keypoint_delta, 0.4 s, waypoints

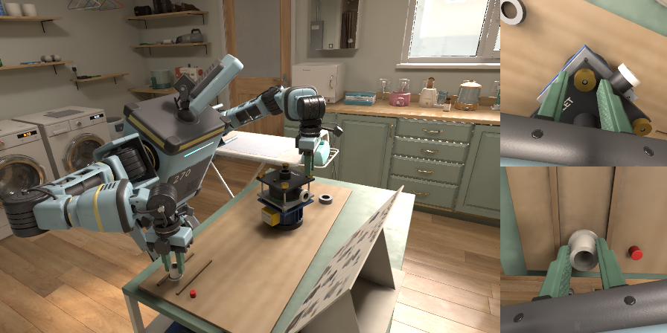R -232 572 664, 0 100 0, 97 0 -26, 29. L 177 419 936, 1 100 1, -38 1 -92, 34. Base. Camera 633, -2 39 92, 100 5 0

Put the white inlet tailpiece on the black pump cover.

R544446537509499492487500503 L529487541484500495514500507 B500500500
